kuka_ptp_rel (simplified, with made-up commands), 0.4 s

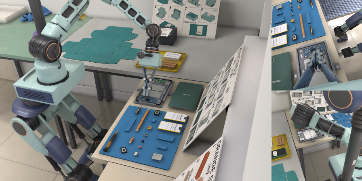R joints -75 57 -58 104 22 56 101, 439 129 815, 1 -51 -86, -100 0 -1, 0. Torso joints 282. Base. Camera 889 -959 1642, -35 75 -57, 93 37 -8

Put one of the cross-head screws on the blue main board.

PTP_REL {A1 0.11, A2 0.21, A3 0.19, A4 -0.05, A5 0.14, A6 -0.16, A7 0.03}
